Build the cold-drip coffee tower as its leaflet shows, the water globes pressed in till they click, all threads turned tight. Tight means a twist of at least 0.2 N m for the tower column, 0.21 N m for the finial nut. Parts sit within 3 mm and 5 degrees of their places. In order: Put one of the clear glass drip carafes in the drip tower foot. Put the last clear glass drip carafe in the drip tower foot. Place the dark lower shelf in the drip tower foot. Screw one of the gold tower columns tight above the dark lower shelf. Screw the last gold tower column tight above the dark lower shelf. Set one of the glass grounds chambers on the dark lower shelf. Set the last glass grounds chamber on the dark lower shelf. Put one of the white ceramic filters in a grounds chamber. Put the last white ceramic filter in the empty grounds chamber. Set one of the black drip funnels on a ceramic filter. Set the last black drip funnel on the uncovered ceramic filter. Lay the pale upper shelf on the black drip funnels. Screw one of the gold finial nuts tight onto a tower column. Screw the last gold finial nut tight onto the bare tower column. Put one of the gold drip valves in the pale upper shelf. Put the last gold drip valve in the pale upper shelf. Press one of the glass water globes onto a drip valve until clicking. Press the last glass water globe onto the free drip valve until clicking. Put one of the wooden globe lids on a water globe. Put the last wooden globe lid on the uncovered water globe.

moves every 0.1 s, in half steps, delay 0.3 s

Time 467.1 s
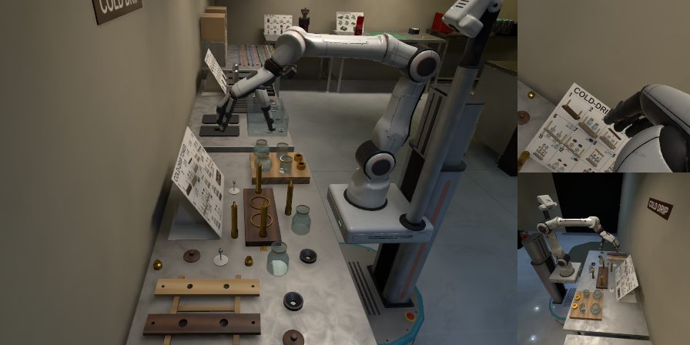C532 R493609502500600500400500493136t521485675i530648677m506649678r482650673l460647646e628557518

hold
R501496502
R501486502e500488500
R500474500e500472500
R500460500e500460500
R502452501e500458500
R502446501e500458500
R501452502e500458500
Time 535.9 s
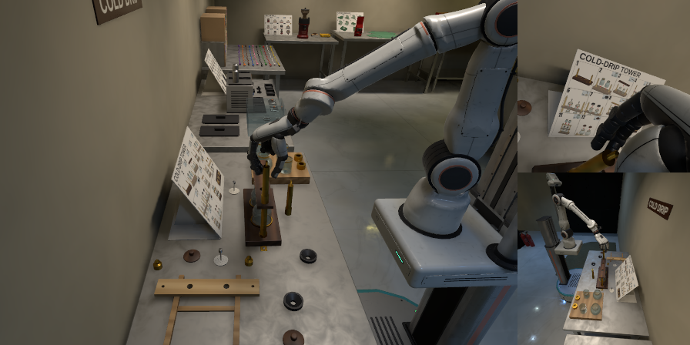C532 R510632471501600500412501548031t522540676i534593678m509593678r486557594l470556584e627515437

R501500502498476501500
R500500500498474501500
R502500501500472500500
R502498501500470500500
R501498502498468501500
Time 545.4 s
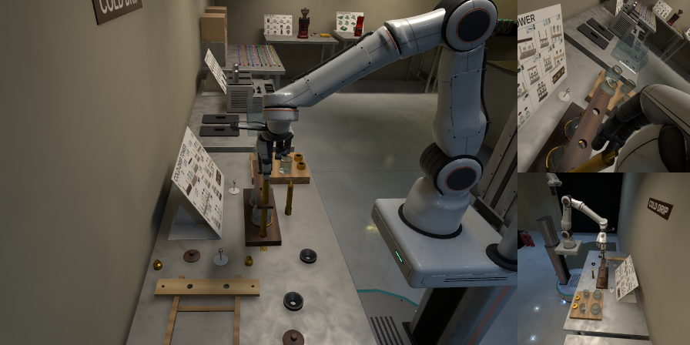C532 R509633471501600499487501599031t521541677i534593678m508592678r486557593l470556584e605518437

R504496501499446504500
R502498499499456502500
R502498501499458502500
R502498501499462502500
R503498503499468502500
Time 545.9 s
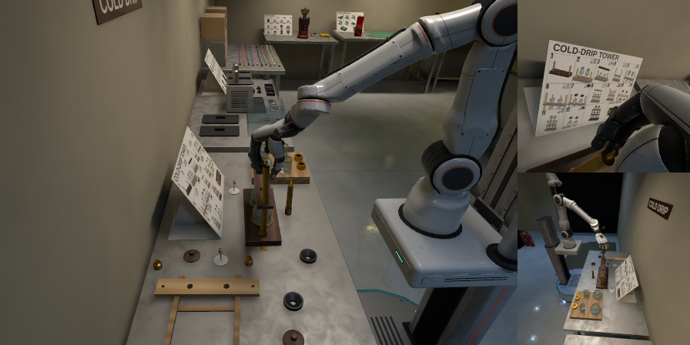C532 R510633471501600500426501568031t521541677i534593678m508592678r486557593l470556584e624515437

R502498501501472502500
R502498501501476502500
R502498501498476501500
R501498502498476501500
R501498502498474501500
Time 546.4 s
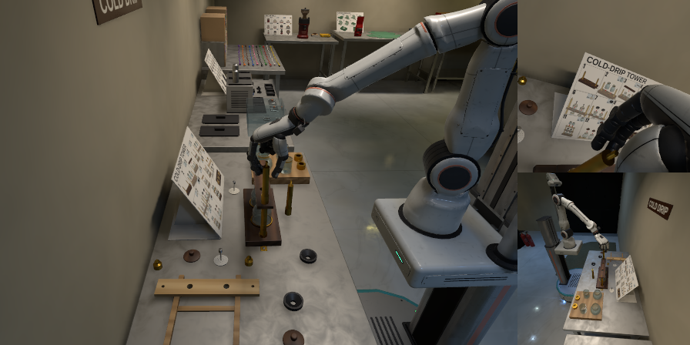C532 R510633471500600501409500541031t521541677i534593678m508592678r486557593l470556584e627515437

R502500501500474500500
R501500502500474500500
R501500502498470501500
R501498502498466501500
R500498500498466501500
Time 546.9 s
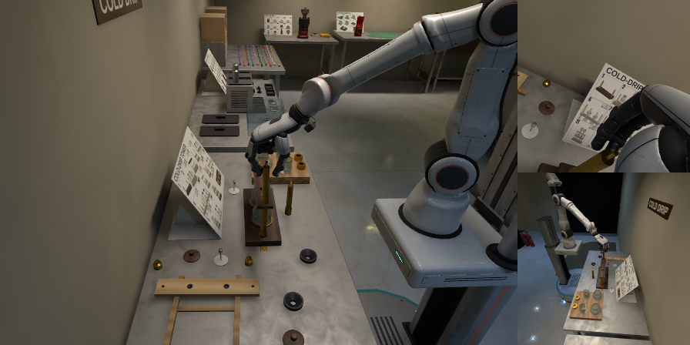C532 R511633471501600501402500518031t521541677i534593678m508592678r486557593l470556584e626515437

R502500499500466500500
R501500502500466500500
R501498502498458501500
R501500504498442501500
R501500504500428500500t500501500i500498500m500499500
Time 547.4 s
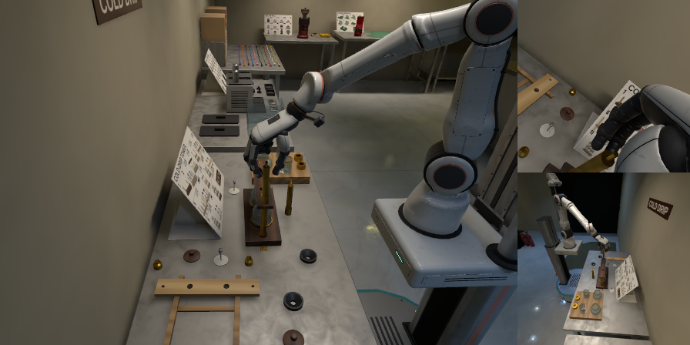C532 R510633471500600501401500487031t521541677i534593678m508592678r486557593l470556584e622515440

R501500504499416498500t500503499i500498499m500498499
R501502502499406496500t500501500i500498500m500499500
R501502504497432497500i500498500m500498500
R501502502497470497500t500503500i500496500m500495500
R504500501t500504500i500495500
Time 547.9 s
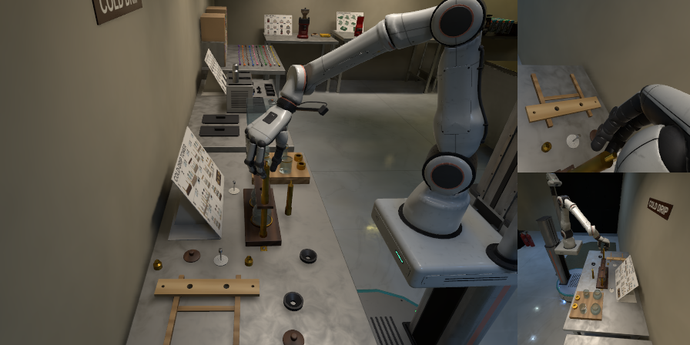C532 R510632472499600501429500430027t521542676i534591678m508591678r486557593l470556584e609518448

Rt500504500i500495500m500495500
Rt500504500i500496500
Rt500504500m501500500
Rt500503499i500498499m500498499
Rt501508497i499496498m500495497r500500496l500500497
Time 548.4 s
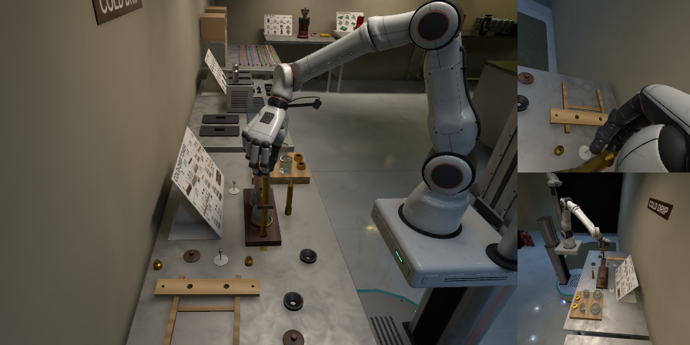C532 R510632472500600500446500416018t522546676i534585678m508586678r486557593l470556584e601521454

Rl501500496
R502498499500530500500t501514496i498493498m500492497r500500496
R503498497500572500500t502520493i498489497m499489496r500500496l501501496
R503498497501588502500t502523492i498488496m499488495r500500496
R503498497501584502500t503526490i498487495m499487494r499501496l500501497
R503498497502576501500t503530488i497486494m500486493r499501496l500501497
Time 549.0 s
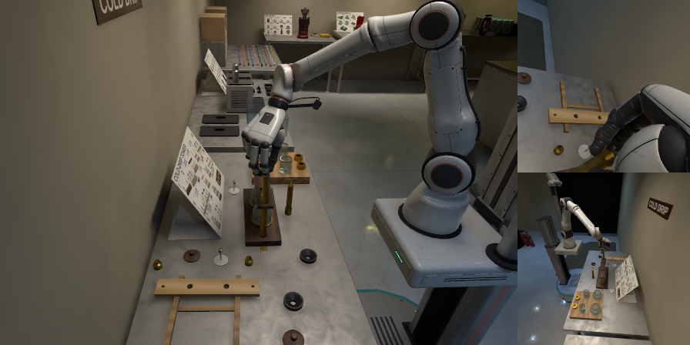C532 R510633472501600500439500421013t522550675i533583677m509584677r486557589l470556581e603520453

R503496497503560503500r500501496l500501497
R501496498503542503500t503530488i497485494m500484493r500501496l500501497
R501498498502536501500m499484493l500501497
R501498498502534499500
R501498498502534499500r499502498l500501498
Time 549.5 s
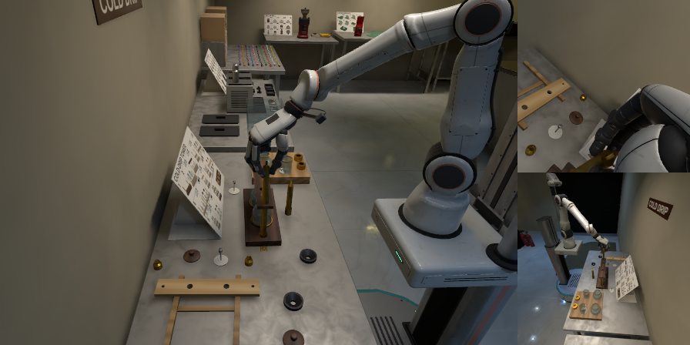C532 R510633472501600499402500481011t522551675i533583677m509584677r486558583l470558576e619515441

R501498498500534500500
R502498499500530500500
R501498498502528499500
R501498498502526499500
R501498498500524500500
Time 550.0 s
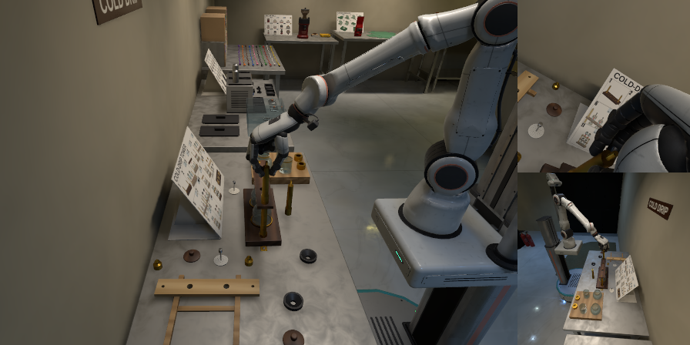C532 R510633472500600500401500514010t522551675i533582677m508584677r486560580l469560572e625515438

R501498498500524500500
R501498498502526499500
R501498498502526499500
R501498498500526500500
R501498498499532498500
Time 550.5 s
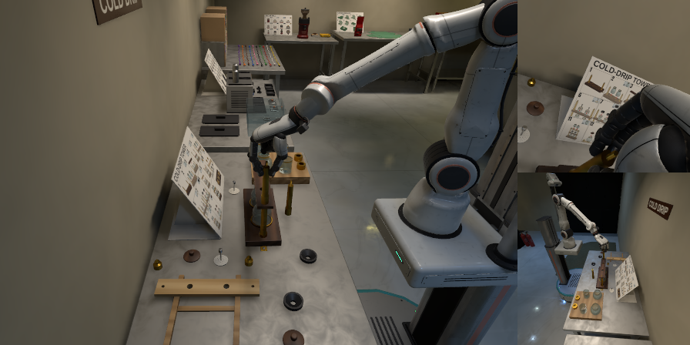C532 R510633471500600499407500538010t521551675i533582677m508584677r485560580l469560572e627515437

R501498498499540498500
R501498498502542499500
R499498498502542499500
R499498498499552498500
R499498498499572498500
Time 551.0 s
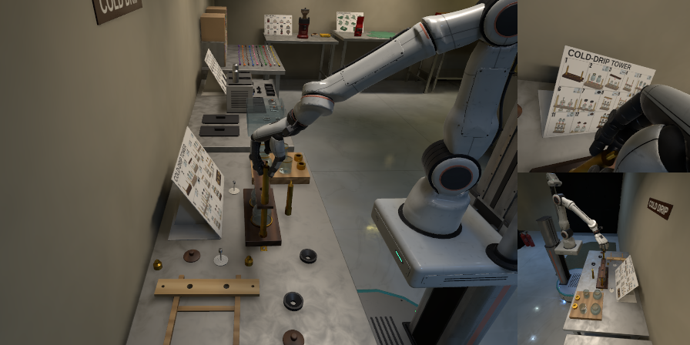C532 R510633471500600499422500563010t521552675i533582677m508584677r485560580l469560572e626515437

R499498498499590498500
R498498499499600498500
R498498501499604498500
R498498501499602498500
R498498501497604497500
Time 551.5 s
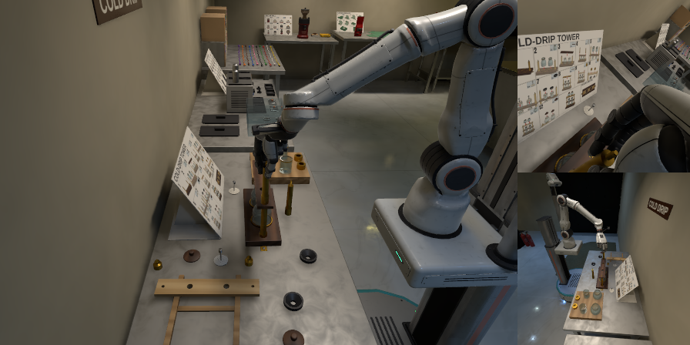C532 R510633471499600500471500596010t522551675i533582677m508584677r485560580l469560572e614516437

R501498502497602497500
R501498502498604499500
R501498502498604499500
R502498501496602499500
R502498501496602501500
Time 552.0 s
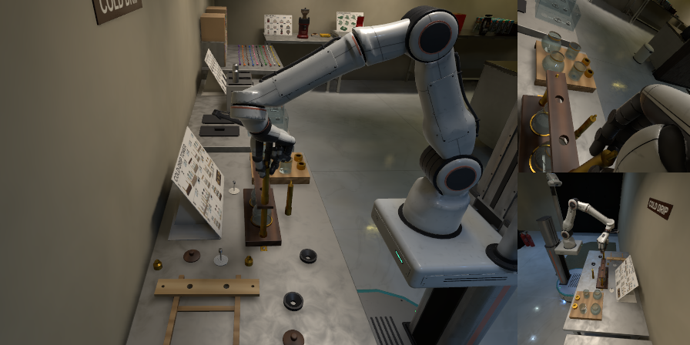C532 R509633472499600501562500578010t522551675i533582677m508584677r485560580l469560572e586525438

R502498501498604501500
R502498501496602501500
R504498501497602503500
R504498501497602503500t502529488r500501499
R504498501497590503500t501519493i498490496m500489495r500501500
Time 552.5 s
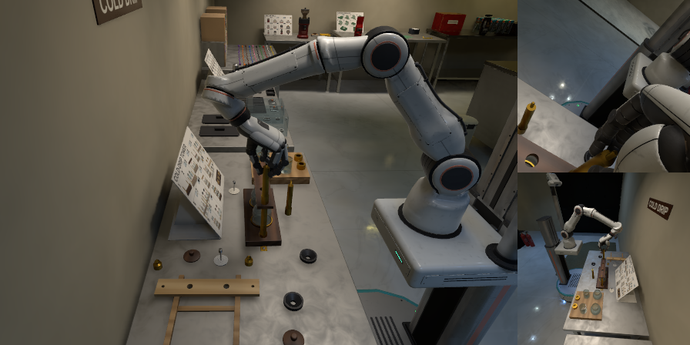C532 R509633472500600502600500493010t522551675i533582677m508584677r485560580l469560572e571537448

R502498499497552503500t500505499i500498499m500497499r500501500
Rt500499500i500501500m500501500r500499500
Rt500499500i500502500m500502500
Rt500498500i499502500m500502500
Rt500498500i500502500m500502500
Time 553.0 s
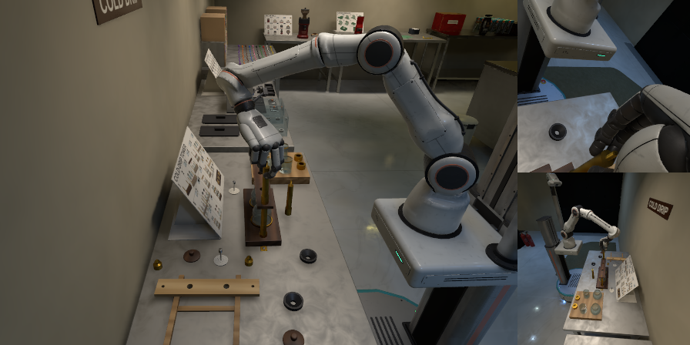C532 R509633473501600501565500424011t522551675i533583677m508584677r486561579l469560572e574536458

Rt500494500i500505500m500506500r500499502l500499502
Rt500494500i500507500r500499505l501497507
Rt500494501r500499505l501498505
Ri500502501r500499509l501498508
Rr500499507l501499506
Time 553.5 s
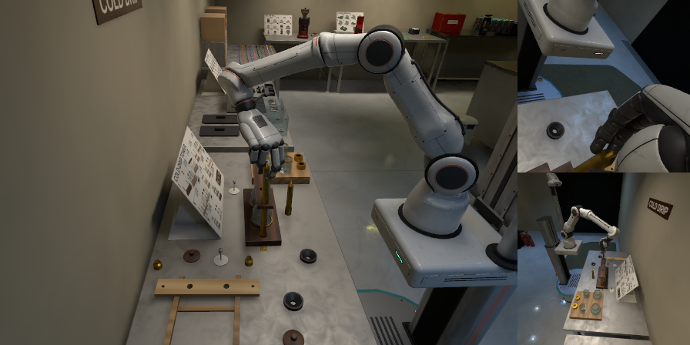C532 R509633473500600500564500423019t522547675i534587677m508588677r486559580l469559572e575536458

Rm501500500r500499506l501499506
Rr500500503
Rr500500503
hold
R504498499500488500500i500501500m500501500
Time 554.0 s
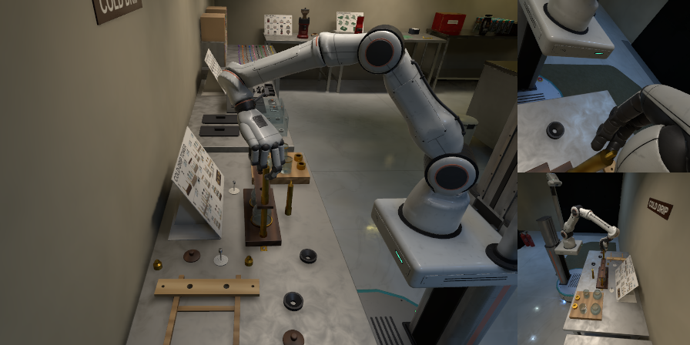C532 R509633473500600500564500423030t521541676i534592678m508592677r486557591l470556583e575536458

R502498499500450500500
R499498498500414500500
R499500496502398499500t500499500
R501500496504396499500
R501498496503398497500
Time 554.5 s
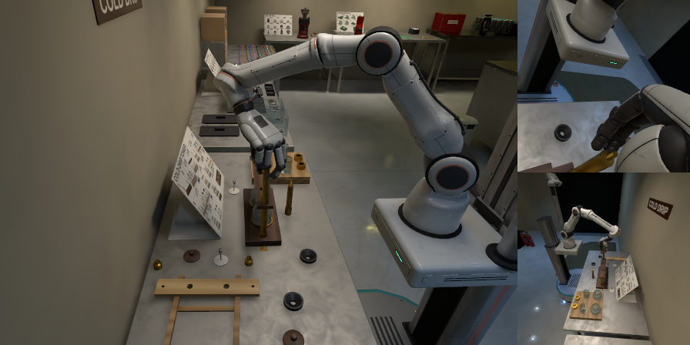C532 R509633473499600499581500441030t522541676i534593678m509593677r486557594l470556584e573537457

R501498496503398497500
R501498496504396499500
R503498497502396499500
R503496497502398499500
R503496497504396499500
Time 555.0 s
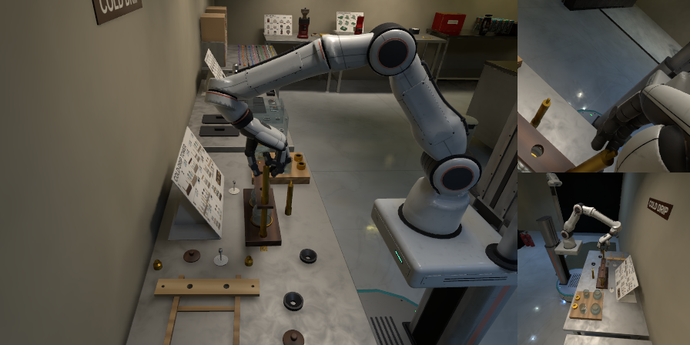C532 R509633472499600499594501534031t521540676i534593678m509593677r486557594l470556584e574534445

R503496497502398501500
R503498497502398501500
R506498498502396501500
R506496498501398502500
R506496500501400502500
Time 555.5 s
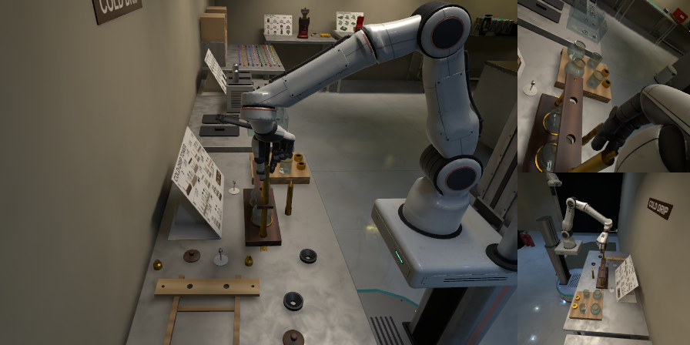C532 R509633471501600499526501596031t521540676i534593678m509593677r486557594l470556584e594522437

R506496500501406504500
R506496500501428504500
R504496501499448502500
R502500499499456502500
R502500501499458502500
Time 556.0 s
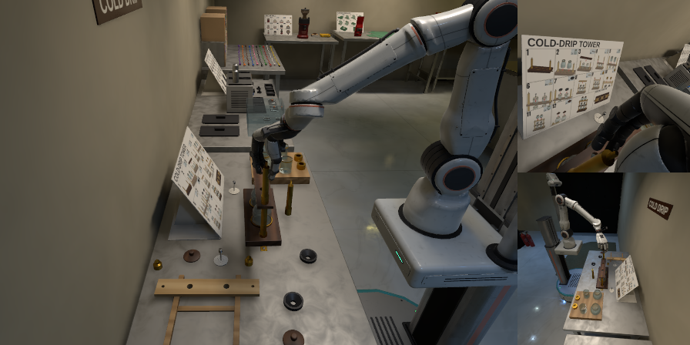C532 R510633471501600500440501580031t521540676i534593678m509593677r486557594l470556584e619515437

R502498501499460502500
R501496502499468502500
R502498501501474502500
R502498501501476502500
R502498501498476501500
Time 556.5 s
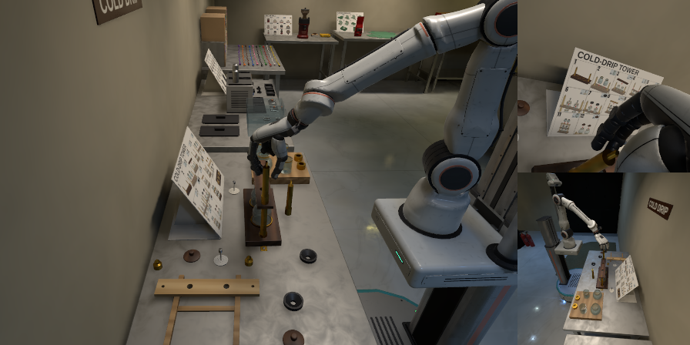C532 R510633471501600500413501550031t521540676i534593678m509593677r486557594l470556584e626515437

R501498502498474501500
R501500502498474501500
R501500502500476500500
R502498501500474500500
R502498501498470501500
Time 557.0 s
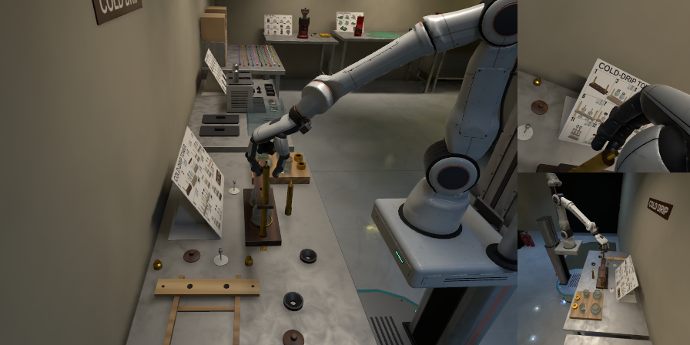C532 R510633471500600500404500528031t521540676i534593678m509593677r486557594l470556584e627515437

R501498502498466501500
R501500502498466501500
R501500502500466500500
R501500502500466500500
R501498502498458501500
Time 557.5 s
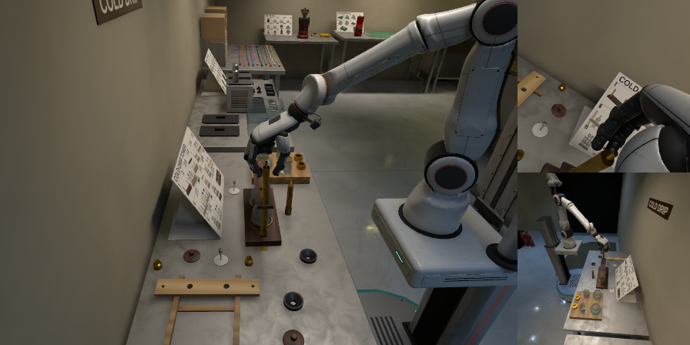C532 R510633472501600500400501500031t521540676i534593678m509593677r486557594l470556584e624515438

R501500502498444501500
R501500502500430500500i500499500
R501502502499418498500t500502500i500498500
R501500504499406498500t501508498i500495499m500497499r500500498l500500498
R501502504497426497500t500502500i500498500m500499500r499500500l500499500
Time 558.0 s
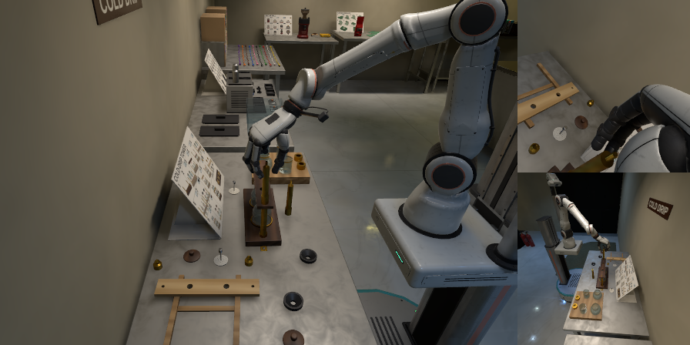C532 R510633472499600501409500459031t521540676i534593678m509593677r486557594l470556584e616516443

R501502504497464497500t500507498i499496499m500496499r500500498l500500498
Rt499498501i500499500m500499501r500500501l500500501
Rt500501501i500496500m500497501
Rt500500501m500497501
Rt500503500i500496500m500495500r500500501
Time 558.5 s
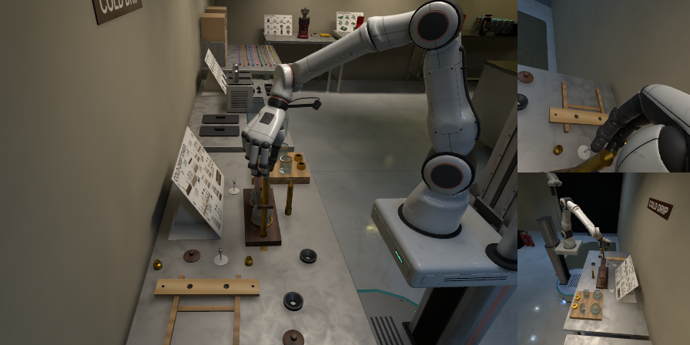C532 R510633472499600500447500415022t522546675i533588678m509590677r486557592l469555583e601521454

Rt500504500m500495500
Rt501510497i499495498m499495498r500500498l501500499
Rt502520493i498490496m499491495r500500496l501501496
Rt502520493r500500496
R504498499500528500500t502521493i498489497m500491496r500500496l501501496
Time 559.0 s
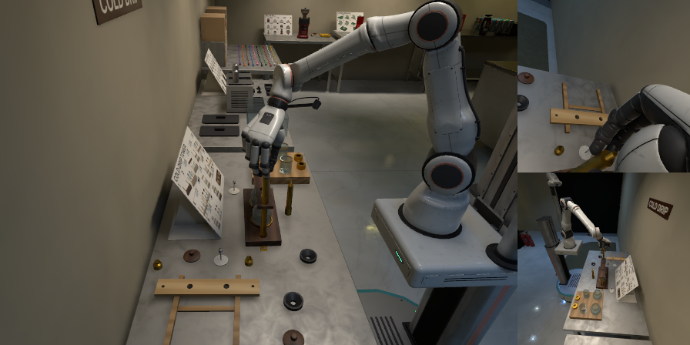C532 R510633472500600500446500416016t522548676i534585678m509585678r486557594l469556584e601521454

R503496497500568500500t502518494i499490497m500492497r500500496l501501497
R503496495500588500500t502521492i498489496m500491496r500500496l501501497
R503498495501586502500t503524491i498488495m499489495r500501496l500501497
R503498495503578503500t504529488i497486494m499487493r500501496l500501497
R503496497503562503500m499487494r500501496l500501497
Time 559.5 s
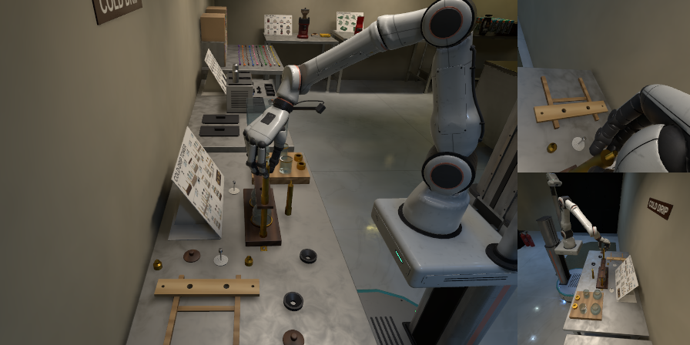C532 R510633472501600499422500437012t521551675i534583677m509584677r486557587l470557579e606519451

R501496498501544502500t504530488i497484495m500486494r499501496l500501497
R501496498501536502500l500501497
R501496498502534499500
R501498498502534499500i497484494r500502498
R501498498502534499500
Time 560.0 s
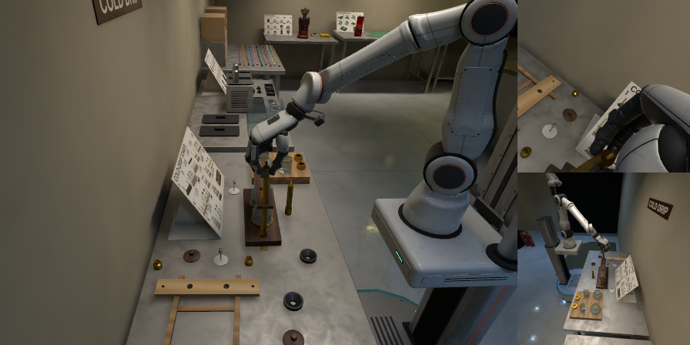C532 R510633472500600499400500491011t521551675i533583677m509584677r486558581l469559574e620515441

R501498498502530499500
R501498498502526499500
R501498498502526499500
R501498498500526500500
R501498498500524500500
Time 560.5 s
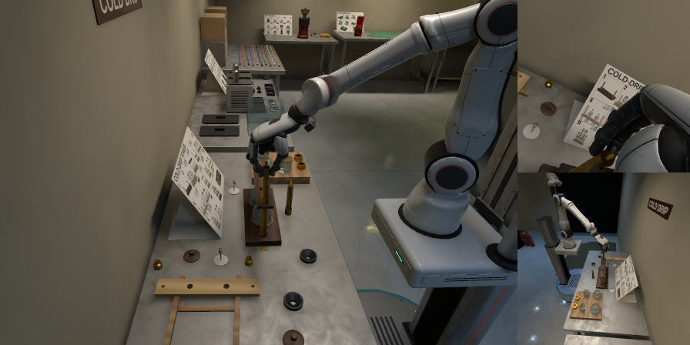C532 R510633472500600499402500521011t521551675i533583678m509584677r486560579l469559572e625515438

R501498498502524499500
R501498498502526499500
R501498498500526500500
R501498498499532498500
R501498498501538498500
